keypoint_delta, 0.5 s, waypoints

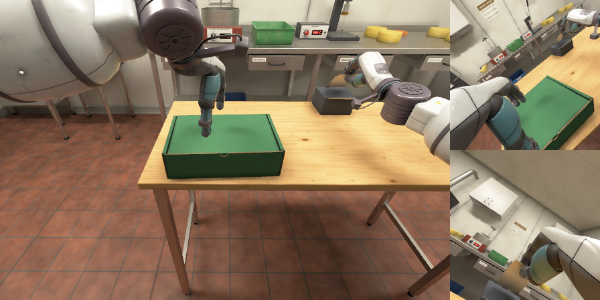R 428 251 759, 0 50 87, 1 -87 50, 0, tips 21 49 153, 30 65 155, 6 67 154. L -31 246 463, 1 100 6, -17 6 -98, 93, tips 21 -1 153, 30 -115 155, 6 -115 154. Base. Head 0 37. Camera 413, 0 60 80, 100 0 0

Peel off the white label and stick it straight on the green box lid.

R496497496499500500499500500t502508497i500491497m499498499 L492498502500499511501501489t500494500i500505500m500505500 B500500500
